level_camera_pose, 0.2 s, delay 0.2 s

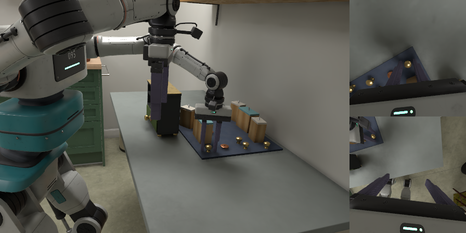R -27 237 690, 0 100 0, -9 0 -100, 128. L 158 470 916, 0 100 0, -100 0 6, 37. Base. Camera 497, 2 36 93, 100 -6 0
R493559422500600500491500400128 L540618479500600500400500506037 B500500500

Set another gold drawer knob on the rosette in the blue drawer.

L540617479500600500400500506012
